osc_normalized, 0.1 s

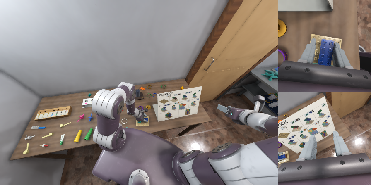R 411 -358 418, 70 13 -70, 18 -98 0, 43. L 336 76 49, 19 -52 -83, -94 -33 -1, 43. Base. Camera 11 24 902, 56 20 -80, 34 -94 0

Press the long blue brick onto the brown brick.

[0.000, 0.000, 0.000, 0.000, 0.000, 0.000, 0.08, 0.000, 0.001, 0.003, 0.000, 0.000, 0.000, 0.06, 0.000, 0.000, 0.000]
